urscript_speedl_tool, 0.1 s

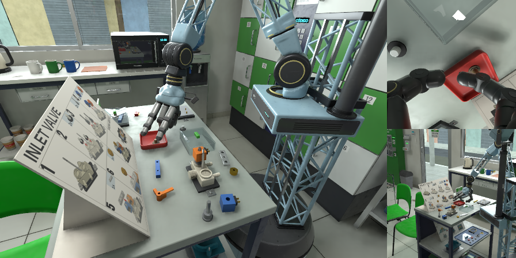R -94 385 661, -15 97 -17, -34 -22 -91, 16, tips 0 -21 157, 30 125 157, 0 18 160, -30 123 159. Camera 427, 1 50 86, 100 -2 0

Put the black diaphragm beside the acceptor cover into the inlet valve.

speedl(in_tool([0.022, -0.072, -0.019, 0.20, 0.02, 1.05]), a=5)
rq_move(228)
set_thumb([0.000, 0.000, 0.000])
set_index([0.000, 0.000, 0.000])
set_middle([0.000, 0.000, 0.000])
set_ring([0.000, 0.000, 0.000])
